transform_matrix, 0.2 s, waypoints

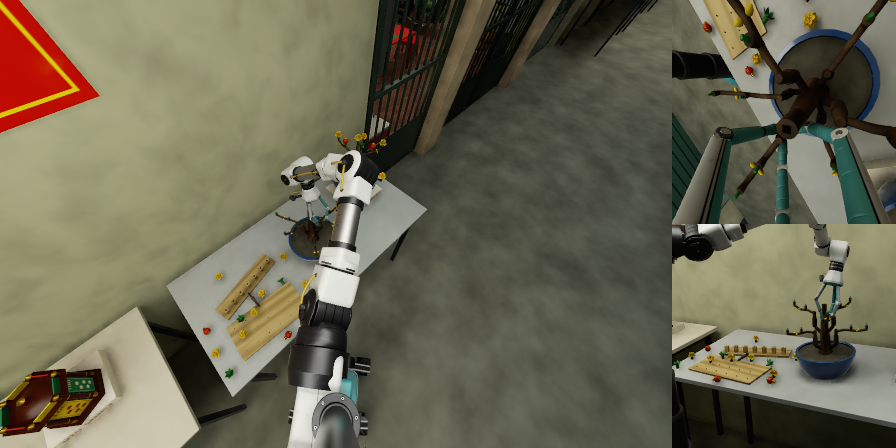R 131 -692 260, -23 30 -93, -18 -95 -26, 11, tips 0 -11 199, 9 5 198, -13 5 199. Base. Head -83 58. Camera -21 -80 1253, 6 -52 -85, -99 -12 0
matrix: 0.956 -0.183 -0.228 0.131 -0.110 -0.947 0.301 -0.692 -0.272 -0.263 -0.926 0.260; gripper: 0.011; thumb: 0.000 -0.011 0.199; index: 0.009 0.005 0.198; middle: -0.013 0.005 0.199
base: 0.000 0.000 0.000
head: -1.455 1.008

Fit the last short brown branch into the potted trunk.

matrix: 0.956 -0.184 -0.229 0.131 -0.110 -0.947 0.302 -0.692 -0.272 -0.264 -0.925 0.259; gripper: 0.014; thumb: 0.000 -0.012 0.199; index: 0.011 0.006 0.198; middle: -0.013 0.006 0.198
head: -1.454 1.008
